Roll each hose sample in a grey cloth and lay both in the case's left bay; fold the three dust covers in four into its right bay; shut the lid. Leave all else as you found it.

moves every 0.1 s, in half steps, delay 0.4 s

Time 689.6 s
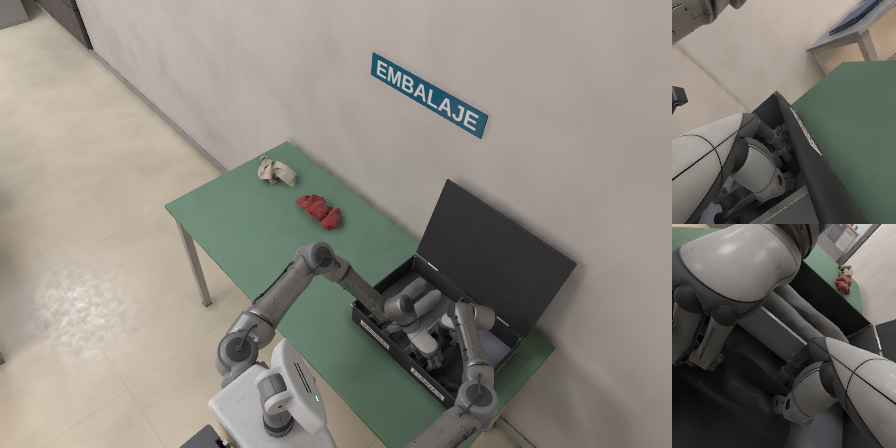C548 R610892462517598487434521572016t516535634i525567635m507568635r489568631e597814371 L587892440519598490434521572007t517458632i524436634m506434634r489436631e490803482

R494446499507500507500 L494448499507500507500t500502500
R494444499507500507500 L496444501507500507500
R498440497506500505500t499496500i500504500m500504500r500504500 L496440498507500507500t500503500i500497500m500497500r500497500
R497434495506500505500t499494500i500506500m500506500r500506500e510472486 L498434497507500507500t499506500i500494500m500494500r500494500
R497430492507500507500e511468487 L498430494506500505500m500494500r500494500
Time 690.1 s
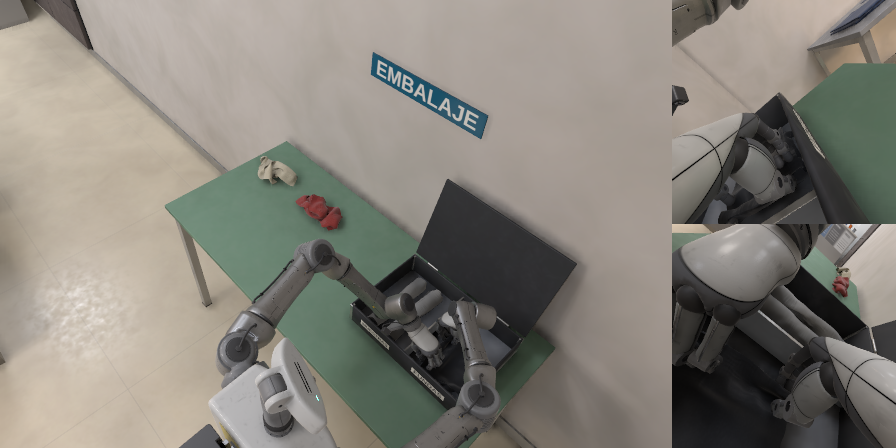C548 R610886462515598489433518572021t516532634i525569635m507569635r489570631e599811369 L586887440517598492433518572021t515468634i525431635m506431635r489430632e491794481

R497430492507500507500e507472490 L499430491506500505500e507462485
R497432492507500507500e507476490 L499432491507500507500e513430466
R498430494506500508500 L499432496507500507500
R497430490505500507500 L499428491507500507500
R499432491506500505500 L497432492507500507500
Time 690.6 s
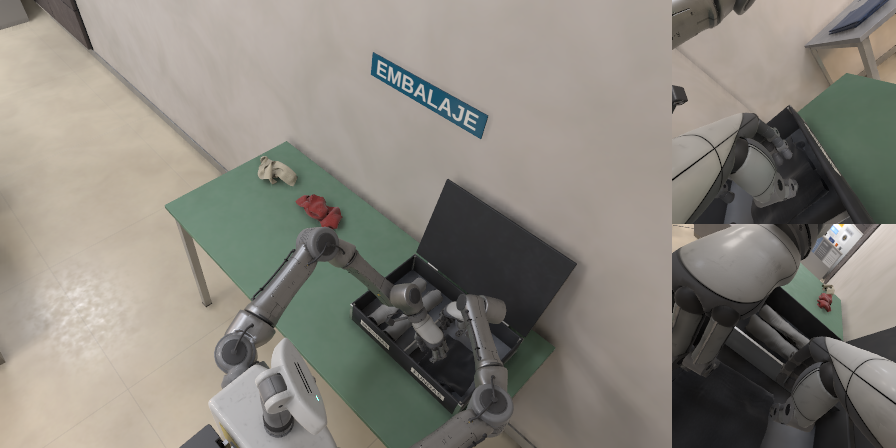C548 R609869462509599496432509573033t515526634i525575635m507575635r489576631e603802363 L586869440512599498432509573032t515474634i525425635m507425635r489424632e492775476

R497450495505500504500 L497450495
R498480497
L498498501
hold
hold
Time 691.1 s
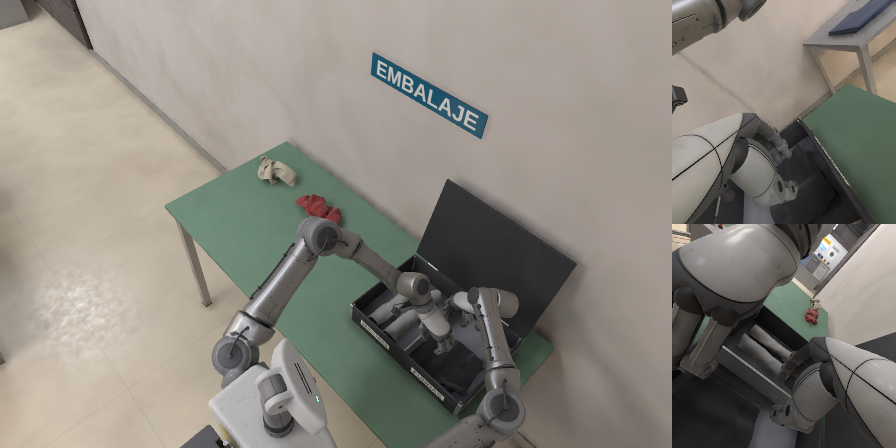C548 R609851460504600502432501573034t515526634i525576635m507575635r489576631e606795358 L586851438506600505432501573033t515474634i525424635m507424635r489424632e494755466

hold
hold
R497500500 L495496496
hold
hold
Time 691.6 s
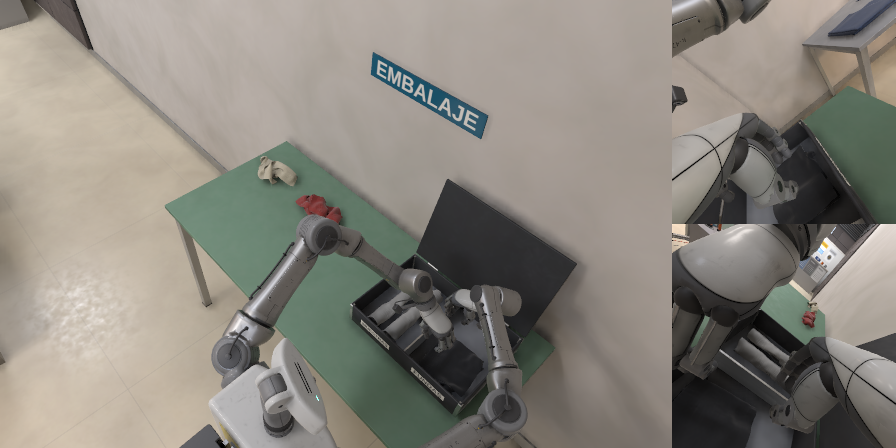C548 R609850460503600502432501573034t515526634i525576635m507575635r489576631e606795358 L586850438505600505432500573033t515474634i525424635m507424635r489424632e494755466

L497500500
hold
R498496497500504500500t500498500i500502500m500502500r500502500 L496498505500496503500t500502500i500498500m500498500r500498500
R501496492498516501500t499497500i500503500m500503500r500503500 L495496521501484504500t499503500i500497500m500497500r500497500
R505496487496528501500e507484483 L494496533499472506500
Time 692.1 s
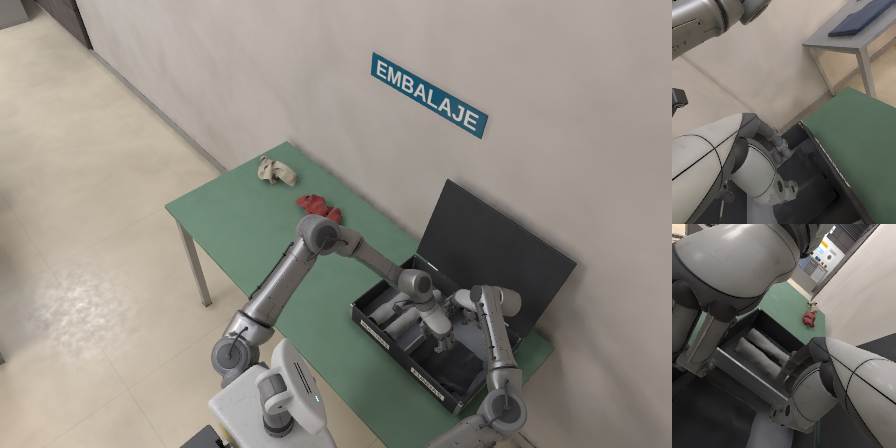C548 R609851461503600502432501573034t515526634i525576635m507575635r489576631e606796359 L585850438505600505432500573033t515474634i525424635m507424635r489424632e493755466

R507496485494534502500 L492496537499466506500
R505494487494534502500 L492494540499466506500
R508494487493534500500 L493496542499466506500
R508496487493534500500 L492496540499466506500
R508496487496534501500 L492496540499466506500
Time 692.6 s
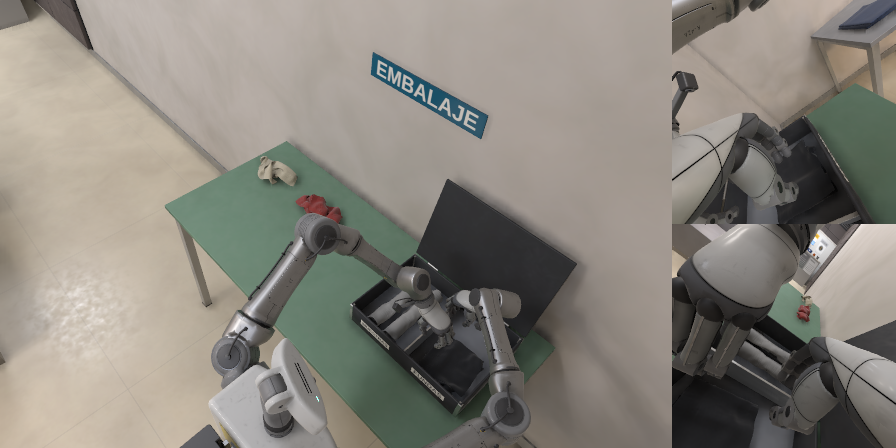C548 R610850459502600499443502582039t514523634i525578635m507578635r489579632e608792354 L584850443501600504422498562039t514477634i525422636m507422635r489421632e492752465

R507496485496534501500e502478489 L492496540500466507500
R508496484494534502500e499476491 L493496539500466507500
R510496486493534500500 L493496539499466506500e507496490
R508496487493534500500 L493496539499466506500e502506503
R506494488496534501500 L491498543500466507500e501510509
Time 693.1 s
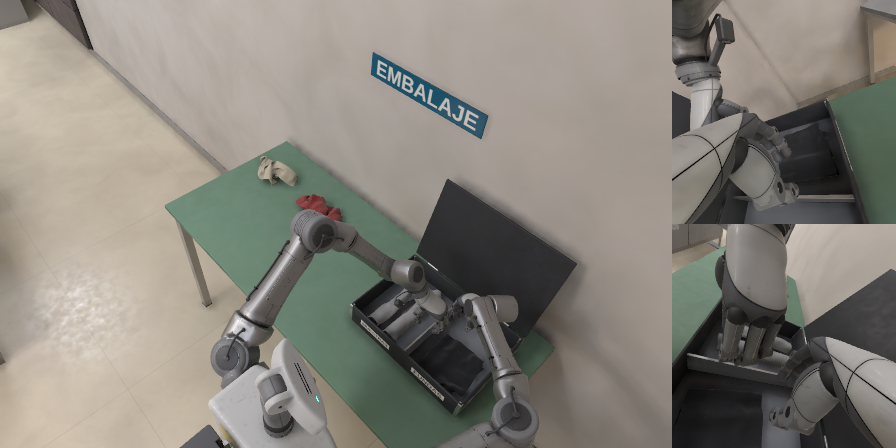C548 R613850455500600493473507596039t514523634i525579635m507578635r489579632e609786348 L582849455494600502406494534039t514477634i525421636m507421635r489421632e491746462

R506496488496532501500 L491498543500468507500e501514509
R508496484493534500500 L492496540499466506500e501514509
R508496484493534500500 L492494540499466506500e505512507
R508496487493534500500 L493494542500466507500e506512505
R508498487493534500500 L493496542500466507500e509516506
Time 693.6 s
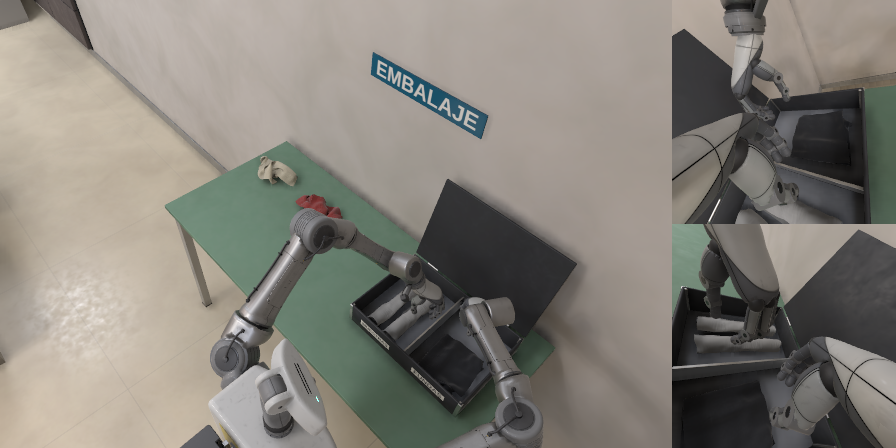C548 R616849452495599488505513599039t514523634i525579635m507578635r489579632e609779346 L581849466488599498401488502039t514477634i525421636m507421635r489421632e490746462

R508496487496534501500 L495498538497472507500e507516507
R507496485496534501500 L495498521498484504500e508514504
R505496487493528500500 Le506508501
R503496490496516501500
hold
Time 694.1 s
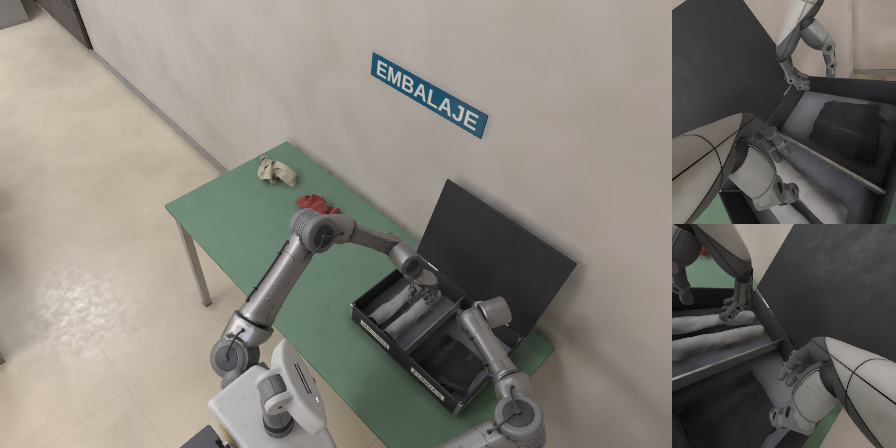C548 R618848448489598484537519591039t514523634i525579635m507578635r489579632e608774345 L579848478483598492406482471039t514477634i525421636m507421635r489421632e490748463

hold
hold
hold
R497498500
L499498498
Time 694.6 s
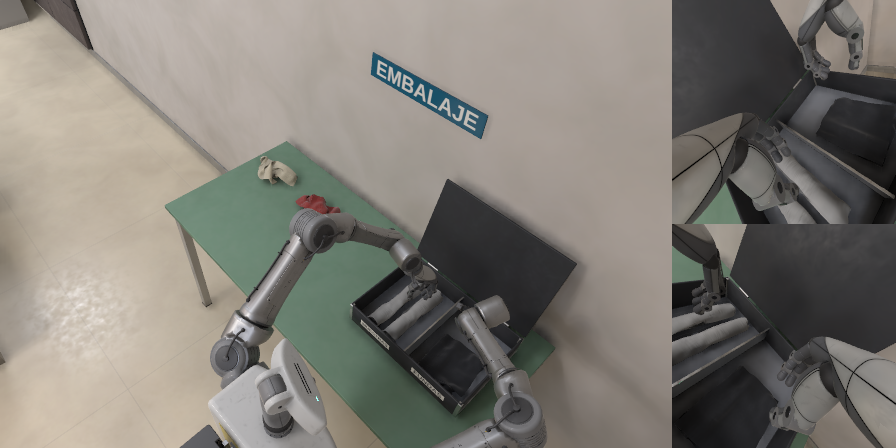C548 R620848446486597483551522583039t514523634i525579635m507578635r489579632e607772346 L579848479482598491408480467039t514477634i525421636m507421635r489421632e490747463

R498498501
hold
L497498500
R496498498
hold
B500502500
B500507500
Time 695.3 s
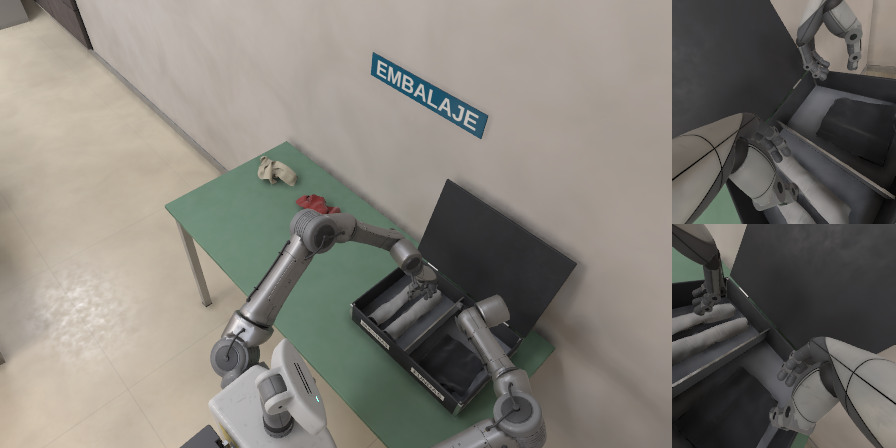C548 R620848446486597483551522583039t514523634i525579635m507578635r489579632e607772346 L579848479482598491408480467039t514477634i525421636m507421635r489421632e490748463

B500513500
B500519500
L493500505499500498500 B500526500
B500532500
L496498501 B500537500
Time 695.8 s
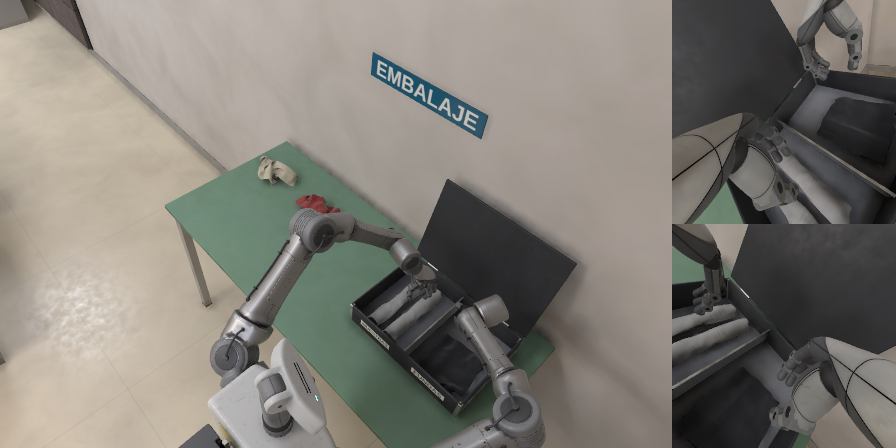C548 R618848448486598483551522583039t514523634i525579635m507578635r489579632e605772348 L577848481482598491408480467039t514477634i525421636m507421635r489421632e488748465

B500542500
B500547500
B500551500
B500556500
B500560500
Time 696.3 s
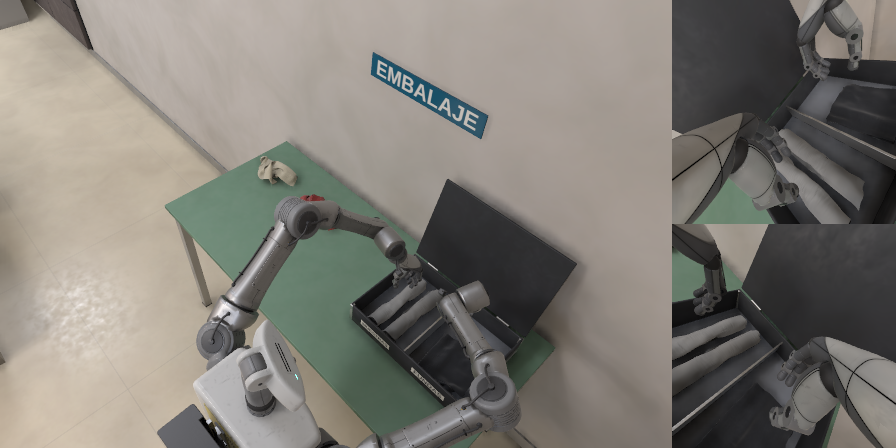C548 R605848462486598483551522583039t514523634i525579635m507578635r489579632e592772362 L564848495483598490408480467039t514477634i525421636m507421635r489421632e476748479

B500563500
B500566500
B500568500
B500569501
B500571501
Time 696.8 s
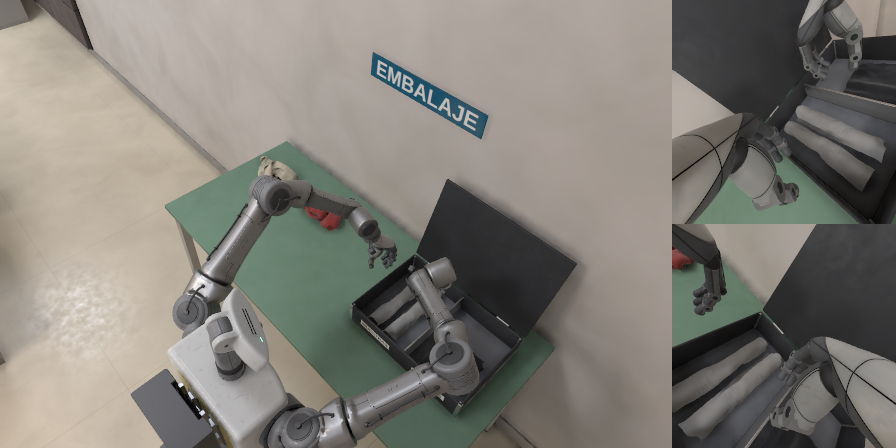C548 R584848484486597483551522583039t514523634i525579635m507578635r489579632e571772384 L543848518483598490408480467039t514477634i525421636m507421635r489421632e454748502

B500572500
B500573500
B500572500
B500571500
B500570500
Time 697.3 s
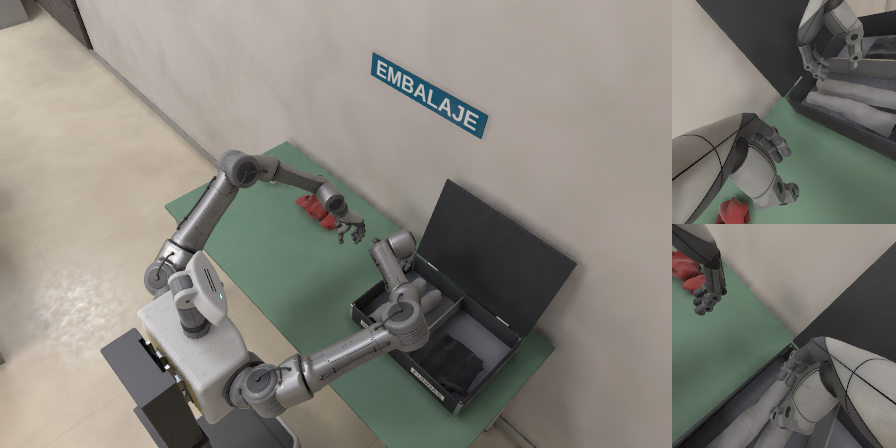C548 R557848513486597483551522583039t514523634i525579635m507578635r489579632e544772413 L516848546483598490408480467039t514477634i525421636m507421635r489421632e427748530

B500567500
B500566500
B500563500
B500559500
B500555500
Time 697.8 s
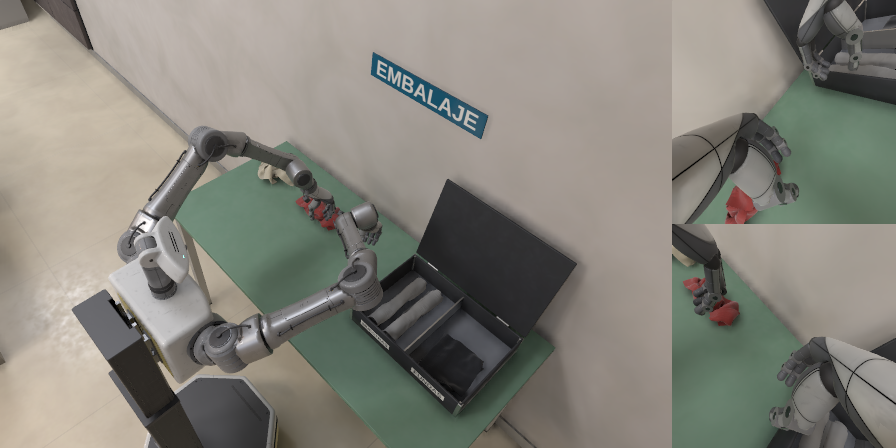C548 R530848541486597483551522583039t514523634i525579635m507578635r489579632e517772441 L489849575483598490408481467039t514477634i525421636m507421635r489421632e401748558

B500551500
B500546500
B500541500
B500536500
B500530501
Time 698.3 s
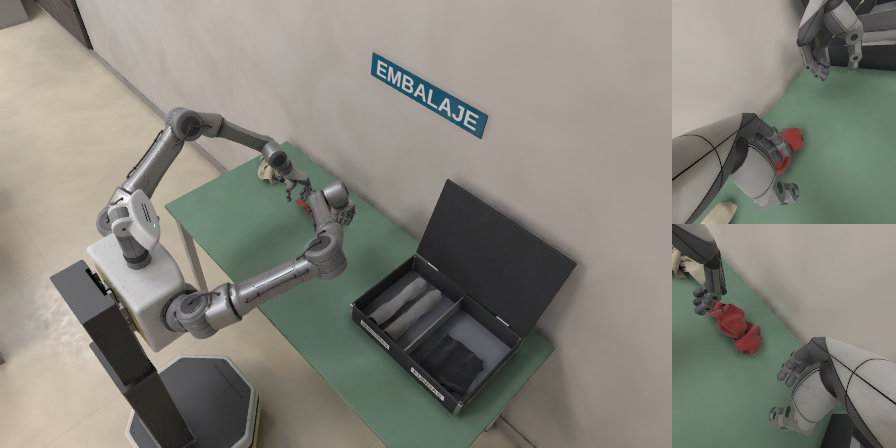C548 R508848565486597483551522583039t514523634i525579635m507578635r489579632e495772464 L467849598483598490408481467039t514477634i525421636m507421635r489421632e379748582

B500525501
B500519500
B500513499
B500506500
hold
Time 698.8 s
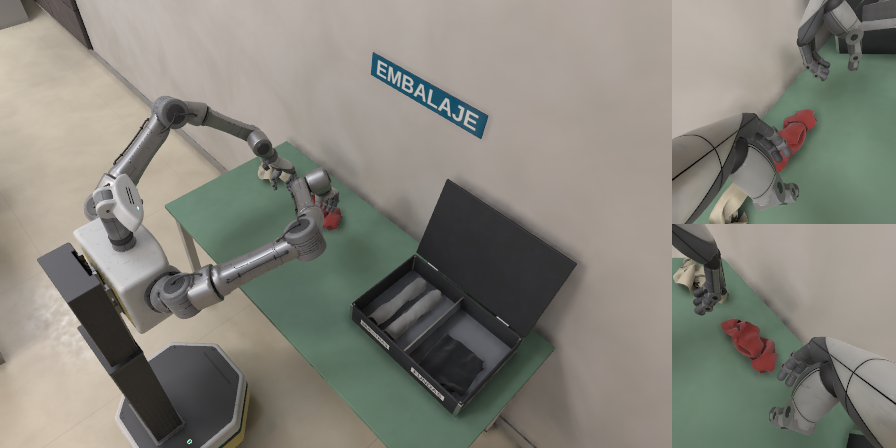C548 R495848579486597483551522583039t514523634i525579635m507578635r489579632e483772478 L454849612483598490408481467039t514477634i525421636m507421635r489421632e366748595

hold
hold
hold
hold
hold
